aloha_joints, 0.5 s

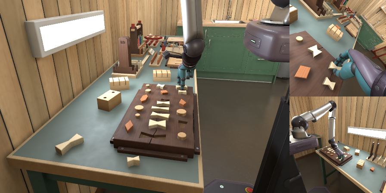R joints 0 65 -8 124 62 -34 18, 358 -148 53, 0 0 -100, 17 -99 0, 12, tips 14 33 124, 24 59 125, 6 61 125, -10 43 56, -22 42 51. Torso joints 889. Base. Camera 354 763 429, 18 -88 -43, -98 -19 -1
[0.001, 1.130, -0.133, 2.164, 1.074, -0.589, 0.317, 0.12, 0.014, 0.033, 0.124, 0.024, 0.059, 0.125, 0.006, 0.061, 0.125, -0.010, 0.043, 0.056, -0.022, 0.042, 0.051, 0.889, 0.000, 0.000, 0.000]

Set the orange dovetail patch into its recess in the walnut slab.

[0.001, 1.129, -0.133, 2.164, 1.074, -0.589, 0.317, 0.24, 0.014, 0.028, 0.124, 0.024, 0.066, 0.125, 0.006, 0.066, 0.125, -0.010, 0.041, 0.063, -0.022, 0.040, 0.056, 0.889, 0.000, 0.000, 0.000]
